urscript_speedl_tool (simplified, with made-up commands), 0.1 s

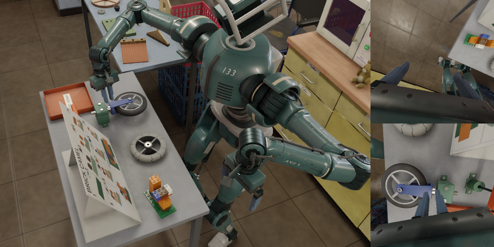R -272 1013 1130, 10 99 -11, -72 0 -69, 16. L 196 851 574, 0 100 0, -58 0 82, 110. Base. Camera 1129, 4 71 70, 100 -5 0

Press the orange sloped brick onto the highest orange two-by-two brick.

right: speedl(in_tool([-0.151, -0.069, 0.026, 0.11, 0.04, -0.66]), a=5)
right: rq_move(217)
left: speedl(in_tool([0.000, 0.000, 0.000, 0.00, 0.00, 0.00]), a=5)
left: rq_move(0)
set_base([0.000, 0.000, 0.00])
